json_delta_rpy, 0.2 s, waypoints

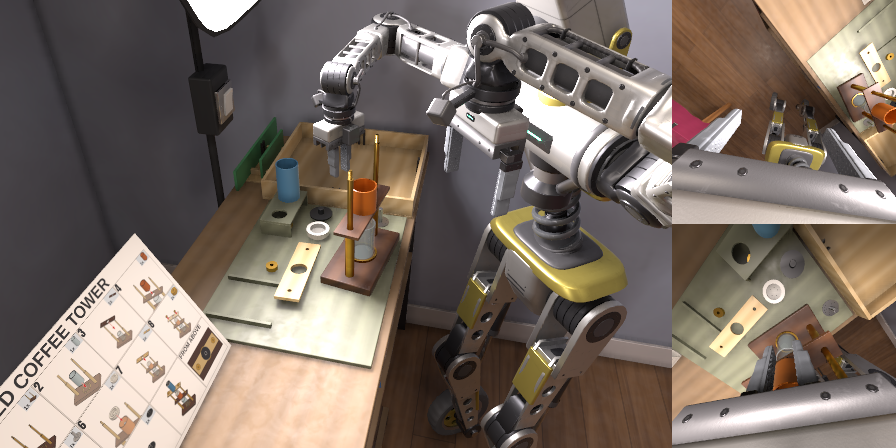R 336 -308 1029, -1 1 -100, -91 -41 0, 24. L 312 138 1247, 0 0 -100, 0 -100 0, 110. Base. Camera 727 667 1664, -29 -74 -60, -93 37 -1

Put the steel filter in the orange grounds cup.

{"right": {"position": {"x": -21.1, "y": -37.5, "z": -39.4}, "rotation": {"roll": -0.4, "pitch": -0.3, "yaw": -15.6}, "grip": 0.21}, "left": {"position": {"x": -0.1, "y": -0.1, "z": 0.1}}, "base": {"forward": 0.0, "left": 0.1, "turn_left": 0.0}}
